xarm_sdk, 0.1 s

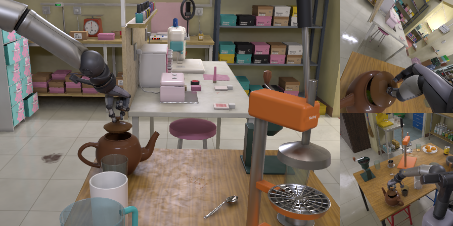R 483 2 175, 0 0 -100, 75 66 0, 7, tips 13 26 104, 13 53 105, 6 38 53, -8 36 47. Camera 478 -1107 548, 14 94 -31, 99 -14 1
arm.set_servo_cartesian([483.5, 2.5, 175.3, -179.9, 0.1, 131.3])
arm.set_gripper_position(72)
arm.move_thumb(12.8, 26.0, 104.3)
arm.move_index(12.7, 53.2, 105.2)
arm.move_middle(5.7, 37.6, 53.1)
arm.move_ring(-8.3, 36.0, 47.2)

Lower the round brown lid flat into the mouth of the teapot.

arm.set_servo_cartesian([483.4, 3.0, 160.9, -179.9, 0.1, 131.3])
arm.set_gripper_position(0)
arm.move_thumb(13.8, 34.7, 101.8)
arm.move_index(14.1, 44.7, 103.1)
arm.move_middle(5.7, 37.7, 53.1)
arm.move_ring(-8.3, 36.1, 47.2)
